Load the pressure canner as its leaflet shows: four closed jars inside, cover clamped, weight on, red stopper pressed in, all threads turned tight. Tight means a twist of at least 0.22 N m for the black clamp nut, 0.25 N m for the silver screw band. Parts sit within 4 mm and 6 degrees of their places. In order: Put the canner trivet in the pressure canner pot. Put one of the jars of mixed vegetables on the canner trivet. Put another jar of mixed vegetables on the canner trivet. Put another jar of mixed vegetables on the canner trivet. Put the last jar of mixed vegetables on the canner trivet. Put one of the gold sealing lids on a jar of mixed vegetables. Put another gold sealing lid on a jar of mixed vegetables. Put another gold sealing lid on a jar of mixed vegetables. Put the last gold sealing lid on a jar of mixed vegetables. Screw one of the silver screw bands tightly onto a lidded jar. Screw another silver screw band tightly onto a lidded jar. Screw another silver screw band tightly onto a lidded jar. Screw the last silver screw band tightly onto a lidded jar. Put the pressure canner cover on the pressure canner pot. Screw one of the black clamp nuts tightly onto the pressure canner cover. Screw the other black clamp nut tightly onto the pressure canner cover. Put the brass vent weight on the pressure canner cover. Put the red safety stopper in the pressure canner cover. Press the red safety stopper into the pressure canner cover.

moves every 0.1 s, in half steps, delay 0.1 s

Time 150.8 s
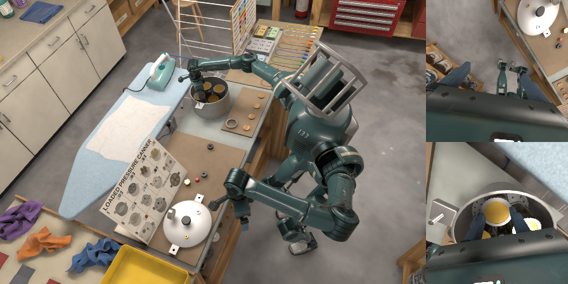C553 R443823580500600500464500593053e518765571 L493751359500600500478500598110e561715332

R528466475500412500500
R543482461500402500500
R556492452501398498500
R559496450499396497500
R561498448499394497500
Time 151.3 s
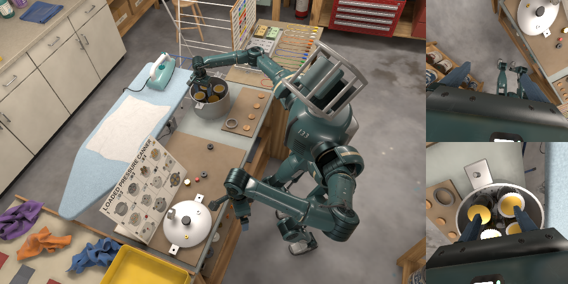C553 R452815573499600501408499539075e528760577 L493751359500600500478500598110e561715332

R561500448498396499500
R562500446498396499500
R562498446498396499500
R562498446499396497500
R561500448499396497500
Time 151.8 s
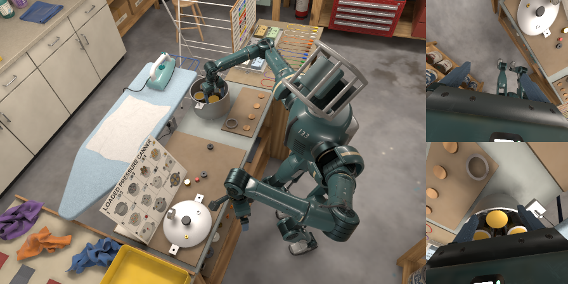C553 R469814558499600500417499444087e541752582 L493751359500600500478500598110e561715332

R561510448498396499500
R558526449498398499500
R549552455498412499500
R537578467498432499500
R522590480500462500500
